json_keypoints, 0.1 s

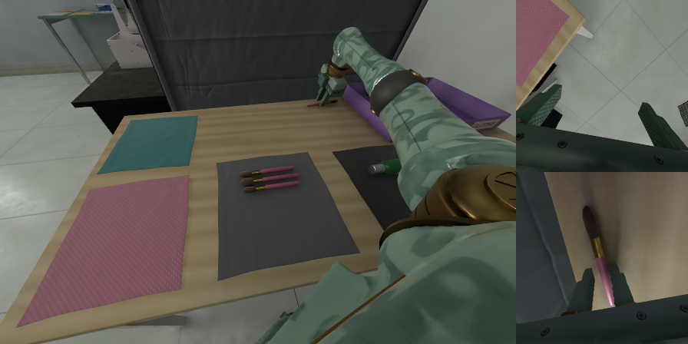R 599 -702 21, 25 -9 -96, -87 40 -27, 23. L 591 355 212, 0 0 -100, 0 100 0, 110. Base. Head -40 49. Camera 233 -51 370, 50 -42 -75, -65 -76 0
{"right": {"points": [569.0, -690.3, 136.2, 618.0, -710.3, 26.3, 580.1, -692.8, 14.8]}, "left": {"points": [591.0, 354.9, 331.5, 590.8, 419.9, 211.5, 590.8, 289.9, 211.5]}, "base": [0.0, 0.0, 0.000], "head": [-0.701, 0.851]}

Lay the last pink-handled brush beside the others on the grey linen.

{"right": {"points": [570.0, -691.0, 130.4, 619.2, -710.9, 20.7, 581.4, -693.4, 9.0]}, "left": {"points": [591.0, 355.5, 331.4, 590.9, 420.5, 211.4, 590.9, 290.5, 211.4]}, "base": [0.0, -0.1, 0.000]}
